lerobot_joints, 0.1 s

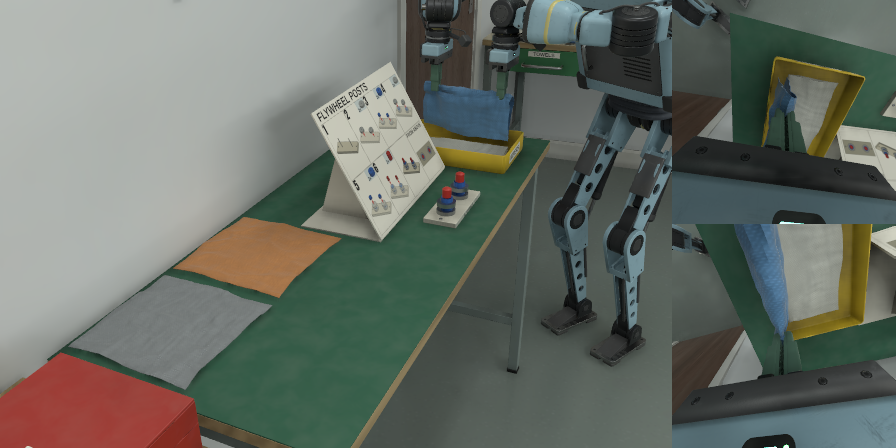R joints 105 35 -87 84 84 -88 -69, 568 -200 155, 4 1 -100, 88 48 4, 2. L joints 102 5 -85 84 -102 94 16, 482 -38 153, 6 3 -100, 88 47 6, 2. Torso joints 455. Base. Camera 1809 1257 721, -47 -76 -46, -84 54 -4
{"right_j1.pos": 105.3, "right_j2.pos": 34.8, "right_j3.pos": -86.8, "right_j4.pos": 84.4, "right_j5.pos": 84.2, "right_j6.pos": -87.6, "right_j7.pos": -69.1, "right_grip.pos": 2, "left_j1.pos": 102.5, "left_j2.pos": 5.0, "left_j3.pos": -85.0, "left_j4.pos": 83.6, "left_j5.pos": -102.0, "left_j6.pos": 94.1, "left_j7.pos": 16.0, "left_grip.pos": 2, "t1.pos": 454.8, "forward.pos": 0.0, "left.pos": 0.0, "turn_left.pos": 0.0}

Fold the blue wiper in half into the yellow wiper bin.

{"right_j1.pos": 105.3, "right_j2.pos": 34.7, "right_j3.pos": -86.8, "right_j4.pos": 84.4, "right_j5.pos": 84.2, "right_j6.pos": -87.7, "right_j7.pos": -69.1, "right_grip.pos": 3, "left_j1.pos": 102.5, "left_j2.pos": 5.0, "left_j3.pos": -85.0, "left_j4.pos": 83.6, "left_j5.pos": -102.0, "left_j6.pos": 94.1, "left_j7.pos": 16.0, "left_grip.pos": 3, "t1.pos": 454.8, "forward.pos": 0.0, "left.pos": 0.0, "turn_left.pos": 0.0}
